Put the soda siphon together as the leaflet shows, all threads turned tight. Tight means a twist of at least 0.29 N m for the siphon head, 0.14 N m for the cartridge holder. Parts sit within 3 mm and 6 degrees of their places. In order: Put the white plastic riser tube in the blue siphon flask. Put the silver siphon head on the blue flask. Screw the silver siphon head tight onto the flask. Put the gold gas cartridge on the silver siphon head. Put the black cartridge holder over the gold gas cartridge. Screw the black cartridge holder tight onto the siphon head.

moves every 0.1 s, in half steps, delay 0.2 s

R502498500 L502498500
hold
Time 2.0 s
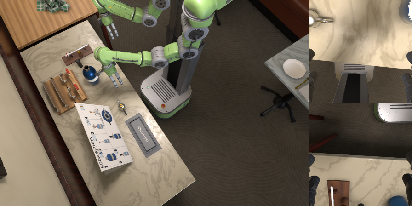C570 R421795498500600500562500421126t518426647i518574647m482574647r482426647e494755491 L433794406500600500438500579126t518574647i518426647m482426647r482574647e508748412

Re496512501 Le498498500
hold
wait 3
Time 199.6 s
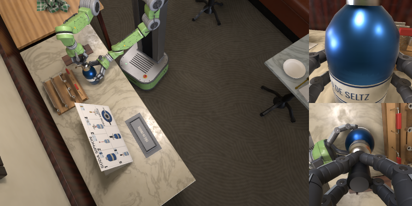C570 R388773423500600501410500457000t519491646i518507645m482507645r482491646e405736494 L390819424428517433432500573082t519550647i518452647m482452647r482550647e495773499

R499496504498494500500t500498500i500502500m500502500r500499500
R499498504500492500500t500498500i500502500m500502500r500498500
R499498504500486500500t499497500i500503500m500504500r500497500
R501498504500460500500t499490500i500512501m500511501r500491500
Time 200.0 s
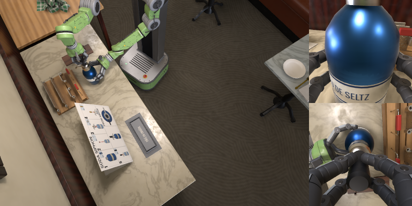C570 R388772423500600500411500454005t519488646i518509646m482508645r482489646e405736494 L390819424428517433432500573082t519550647i518452647m482452647r482550647e495773499

R501498504500424500500t499488500i500513500m500511501r500490499
R501498506500400500500t499489500i500509500m500509501r500492500
R501498506500394500500t500497500i500504500r500497500
R501498504500394500500t500502501i500501501m500502501
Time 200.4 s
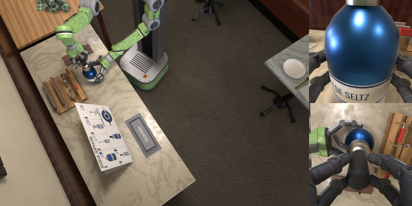C570 R388772423500600500436500423026t519478646i518520646m482518646r482480646e405736494 L390819424428517433432500573082t519550647i518451647m482452647r482550647e495773499

R501498504500392500500
R501498504500392500500t500502500
R501498504500394500500
R501498504500394500500r500500501
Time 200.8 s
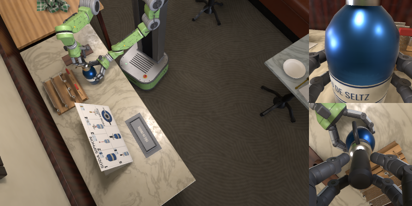C570 R388773424500600500510500400028t519478647i518522647m482521647r482478646e405735494 L390819424428517433432500573082t519550647i518451647m482452647r482550647e495773499

R501498504500394500500
R500498502500394500500
R500498502500392500500
R502496502498392500500
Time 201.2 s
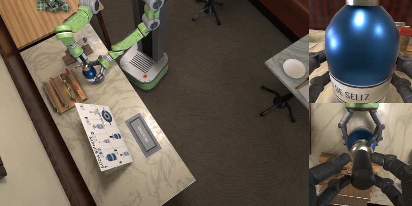C570 R388773424500600500583500445027t519478646i518522647m482521647r482478647e405733495 L390819424428517433432500573082t519550647i518451647m482452647r482550647e495773499

R503498503498394500500i500499500m500499500r500501500
R501498504500394500500t500505500i500495500m500495500r500506500
R501498504500394500500
R501498504500394500500i500495500m500495500r500506500
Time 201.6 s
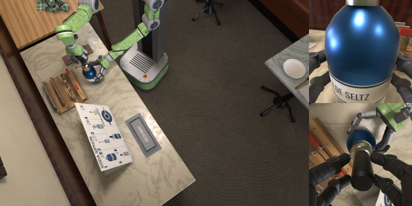C570 R388772423501600500598499521025t519479646i518520647m482520647r482480647e406731496 L390819424428517433432500573082t519550647i518451647m482452647r482550647e495773499

R501498504500394502500t500505500i500495500m500495500r500506500
R501498504500418500500i500495500m500499500r500506500
R501498504500458500500t500505500i500495500m500501500
R499498504500486500500t500501500i500498499m500498499r500503499
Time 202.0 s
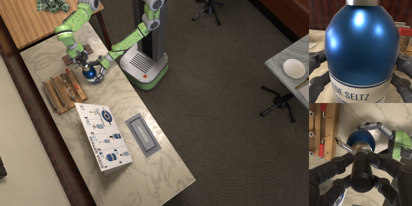C570 R388772423500600501560499580012t519486646i518514647m482515647r482486647e406728496 L390819424428517433432500573082t519550647i518452647m482452647r482550647e495773499

R501498504498496500500t500504498i500493497m500491497r500508496
R501498504498524500500t500508496i500486493m500483493r500516492
R501498504500566500500t500513493i500480490m500477489r500523488
R498498502500594500500
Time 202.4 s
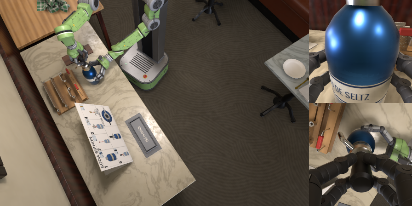C570 R388773423500600500560500580001t519491645i518508645m482511645r482490646e406729496 L390819424428517433432500573082t519550647i518452647m482452647r482550647e495773499

R498496502500604500500t500509496i500486493m500483492r500519491
R499496504500604500500t500510496i500485492m500481491r500520490
R499496504500602500500
R500496502500584500500t499509496i500484492r500521490
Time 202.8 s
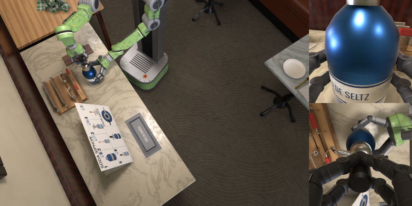C570 R388773423500600500598500520000t519494644i518506644m482509645r482492645e406731496 L390819424428517433432500573082t519550647i518452647m482452647r482550647e495773499

R498496502500554500500t499509496m500480491
R499496504500534500500
R499496504500528500500r500521489
R500498502500528500500i500484492m500481491r500520490
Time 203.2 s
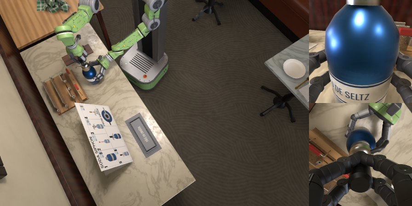C570 R388773423500600500597500474000t519494644i518506644m482509645r482492646e405733495 L390819424428517433432500573082t519550647i518452647m482452647r482550647e495773499

R500498502500528500500t499508496i500485493m500482491r500519490
R499496504500528500500t499507497i500487494m500483492r500517491
R499496504500528500500t499506497m500484493r500517492
R499498504500528500500i500488494m500485493r500516492
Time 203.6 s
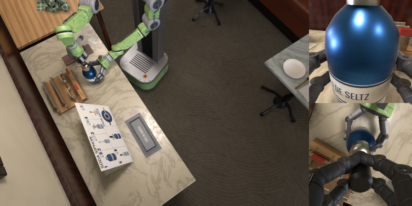C570 R388773423501600500589500455000t519494644i518506644m482509645r482492646e405733495 L390819424428517433432500573082t519550647i518452647m482452647r482550647e495773499

R499498504500528500500t500505497i500489495r500514493
R499496504500528500500t500505498i500490496m500486494r500513494
R498496502498528500500i500491496m500487494
R500498502498528500500m500486494
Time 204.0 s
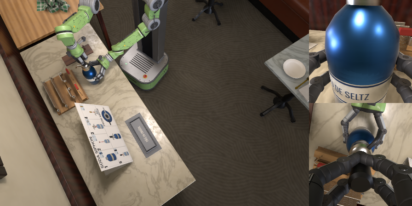C570 R388773424501600500578500438000t519493644i518505644m482510646r482493646e405734495 L390819424428517433432500574082t519550647i518452647m482452647r482550647e495773499

R501498504500528500500
R499498504500528500500t499505498m500487495r500512495
R498498502500530500500i500492497
R498498502500530500500i500493497m500488495r500511495
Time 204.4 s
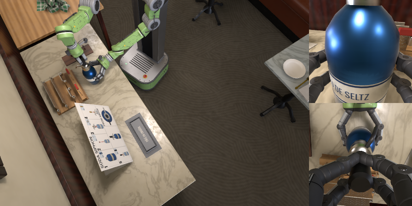C570 R388773423501600500566499425000t519493645i518505644m482510646r482493646e405734495 L390819424427517433432500574082t519550647i518452647m482452647r482550647e495773499

R499498504500528500500m500488495r500510495
R499498504500530500500t500504498i500495498m500489496r500508496
R501498504500532500500t500503499i500496499m500490497r500507497
R501498504500532500500i500497499m500491497r500506497
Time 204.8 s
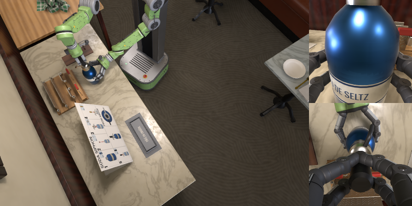C570 R388773423501600500548500412000t519492645i518504644m482510646r482494646e405734495 L390819424427518434433500575082t519550647i518452647m482452647r482550647e496773499

R501498504500534500500
R501498504500536500500m500492497r500505498 Lt500479499i500535494
R501498504500536500500t500503499i500499500m500493497r500504498
R501498504500530500500t500502500i500500501m500494498r500503499 Lt500480499r500463495
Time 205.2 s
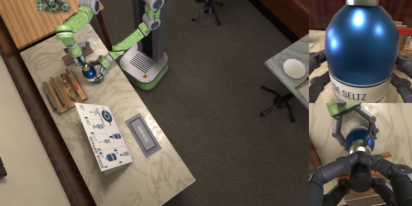C570 R388773423500600500533500406000t519492645i518504644m482510646r482493646e405735495 L390819425426518436434500576082t519550647i518452647m482451647r482549646e496773500

Ri500501501m500495498r500502499
R501498506i500502501
Rt499502499i500503501m500496498r500501499
Ri500504502m500497499 Li500534495m500535494r500464495
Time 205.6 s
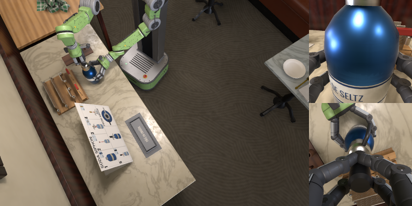C570 R388772423499600500523500403000t519491646i518503644m482510646r482493646e406735495 L390819425425518436435499576082t518550647i518451647m482451647r482549646e496773500

Rt499500500i500505502m500498499r500499500 Lt500490500i500517499m500517499r500482500
Rt500495501i500511503m500503500r500494501 Lt500501500i500499500m500499500r500500501
Rt500491501i500515503m500508500r500489501 Lr500501500
Rt500491500i500517503m500509500r500488501 Lt500501500i500499500m500499500r500501500
Rt500494500i500517503m500508500r500487501 Lt500502500i500499500m500499500r500501500
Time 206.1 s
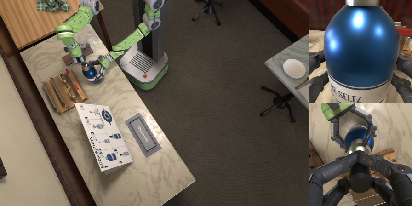C570 R388773423500600500521500402000t519488647i518504643m482512646r482491646e406735495 L390819424426517435434499575085t518551647i518450647m482449647r482551647e496773499

Rm500504500r500492500 Lt500503500i500497500m500498500r500503500
Rt500499500i500503500r500498500 Lt500509500i500491500m500492500r500508500
Rt500499500i500499500 Lt500510500i500489500m500490500r500510500
Lt500507500i500492500m500493500
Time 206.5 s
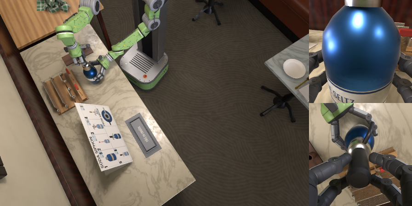C570 R388773423500600500518500402026t519480647i518522647m482520646r482479646e406735495 L390819424427517433432499573090t518554647i518447647m482446647r482553647e495773499

hold
Rt499502499
Rt499501499i500501500m500501500r500499500 Lt500499500i500501500m500501500r500499500
R500486502t500498499i500504500m500504500r500496500 L508496508t500504500i500496500m500496500r500505500
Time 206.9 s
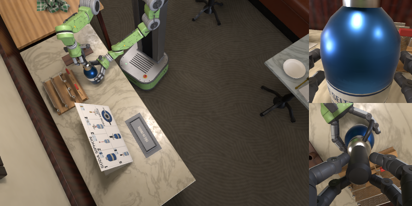C570 R388773423500600500518500402026t519478647i518520647m482520646r482480647e406735495 L390819424428517433432499573108t518562647i518438647m482438647r482561647e495773499

R500468502t500497499 L518492518t500510500i500490500m500490500r500511500
R501442504 L534486531t500510500i500489500m500490500r500511500
R501420506t500498500m500502500 L551480544
R503406505t500494500i500507500m500507500r500494500 L561474552
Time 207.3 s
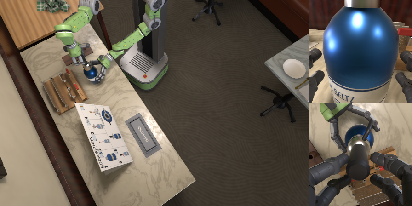C570 R388768423500600500518500402032t518476646i518523647m482523646r482476647e405731494 L393819426428517433432499573122t518569647i518431647m482431647r482569647e501773502

R503404505t500489501i500512500m500512500r500488500 L564472556
R500414502t500488501i500513500m500513500r500487500 L562474556
R498436502 L559476554
R498462502 L549478546
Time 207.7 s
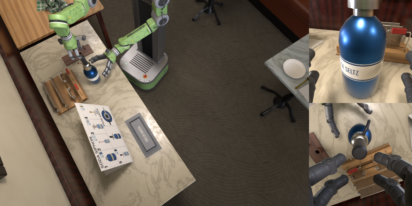C570 R388752424500600500518500402044t518470646i518529647m482529646r482471647e405717494 L404814436428518433432499573126t518573647i518427647m482427647r482573647e513772508

R500484502 L536484533
L521490520
hold
L501498504
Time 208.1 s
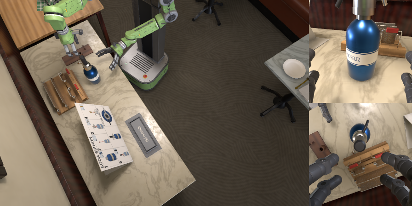C570 R388743424500600500518500402060t518462647i518538647m482538646r482462647e405708494 L415810445428518433432499573126t518573647i518427647m482427647r482573647e526768512

hold
hold
hold
hold
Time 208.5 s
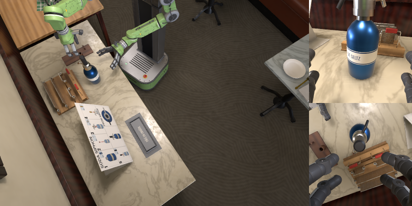C570 R388743424500600500518500402060t518462647i518538647m482538646r482462647e405708494 L416810446428517433432499573126t518573647i518427647m482427647r482573647e527768512

R500500502
hold
hold
hold
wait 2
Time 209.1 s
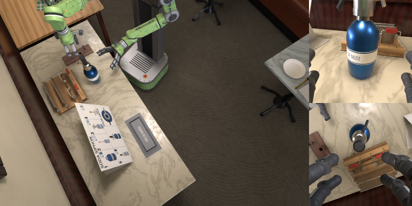C570 R388743423500600500518500402060t518462647i518538647m482538646r482462647e405708493 L416810446428517433432499573126t518573647i518427647m482427647r482573647e527768512

hold
hold
hold
hold
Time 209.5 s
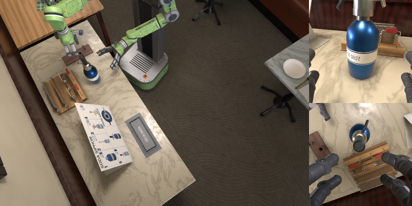C570 R388743423500600500518500402060t518462647i518538647m482538646r482462647e405708493 L416810446428517433432499573126t518573647i518427647m482427647r482573647e527768512

hold
hold
hold
hold
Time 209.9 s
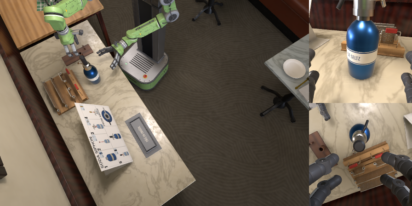C570 R388743423500600500518500402060t518462647i518538647m482538646r482462647e405708493 L416810446428517433432499573126t518573647i518427647m482427647r482573647e527768512

done
